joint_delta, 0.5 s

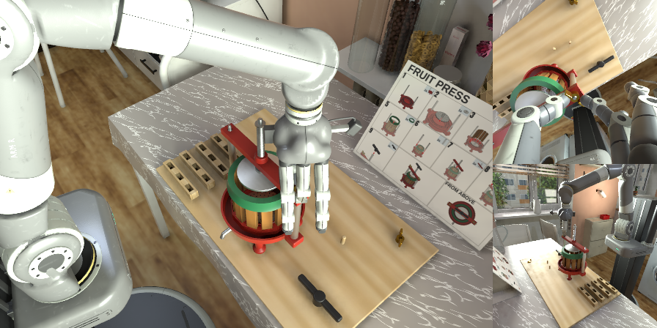R joints -14 11 -24 106 -20 76 81, 530 -76 281, -2 -6 -100, -39 -92 6, 18, tips 0 -21 176, 30 96 176, 0 20 177, -30 95 176. Torso joints 706. Camera 265 -472 899, 24 60 -76, 90 -42 -5

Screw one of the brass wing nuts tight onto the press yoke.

R505500500458481550464518t500491499i500524485m500509500r500520488
